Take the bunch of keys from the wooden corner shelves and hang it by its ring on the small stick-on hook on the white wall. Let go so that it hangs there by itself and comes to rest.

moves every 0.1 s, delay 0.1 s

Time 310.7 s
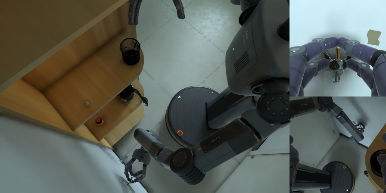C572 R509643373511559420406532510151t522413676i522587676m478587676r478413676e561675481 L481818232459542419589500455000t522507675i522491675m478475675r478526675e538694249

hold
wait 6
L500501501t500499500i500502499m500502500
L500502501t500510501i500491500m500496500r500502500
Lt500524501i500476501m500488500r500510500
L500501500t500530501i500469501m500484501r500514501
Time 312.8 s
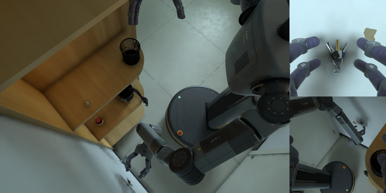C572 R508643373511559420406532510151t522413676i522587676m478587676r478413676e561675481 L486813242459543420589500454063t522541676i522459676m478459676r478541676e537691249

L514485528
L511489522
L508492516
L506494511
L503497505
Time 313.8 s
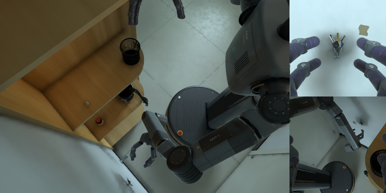C572 R508643373511559420406532510151t522413676i522587676m478587676r478413676e561675481 L492806254459543419589500454063t522541676i522459676m478459676r478541676e535689250

hold
hold
hold
hold
hold
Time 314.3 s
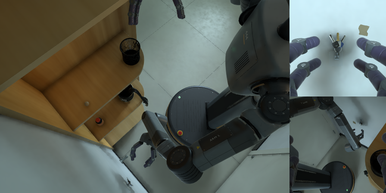C572 R508643373511559420406532510151t522413676i522587676m478587676r478413676e561675481 L492806254459543419589500454063t522541676i522459676m478459676r478541676e535689250

done
